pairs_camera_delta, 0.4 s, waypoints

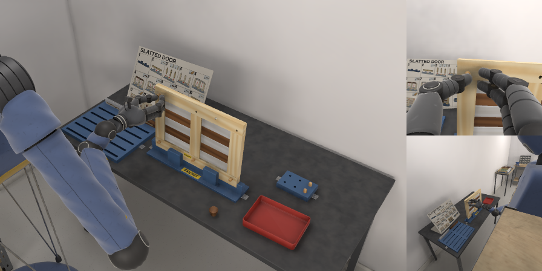R -182 -139 1792, 63 -47 62, 78 41 -48, 10, tips 0 -16 174, 15 18 178, -15 17 178. Base. Camera 1331, 0 -77 -64

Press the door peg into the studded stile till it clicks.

position x=-11 y=+13 z=-14 rotation rx=+0.2 ry=+0.6 rz=+0.3 grip=+11 thumb thumb_x=+0 thumb_y=-11 thumb_z=+5 index index_x=+0 index_y=+1 index_z=+0 middle middle_x=+0 middle_y=+2 middle_z=+0 | base forward=+0 left=+0 turn_left=+0.0
